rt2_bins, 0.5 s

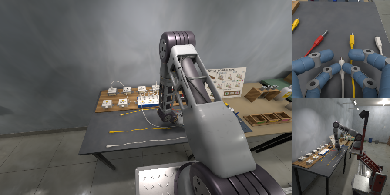R 594 -168 36, 6 -79 -61, -100 -8 0, 22, tips 18 -19 131, 18 19 130, -18 9 147, -18 -8 146. Base. Head -6 45. Camera 231 182 692, 71 -7 -70, -10 -100 0

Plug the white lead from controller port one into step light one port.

0 127 152 140 104 127 128 210 128 128 128 128 128 128 128 128 128 128 128 128 128 128 128 128 128
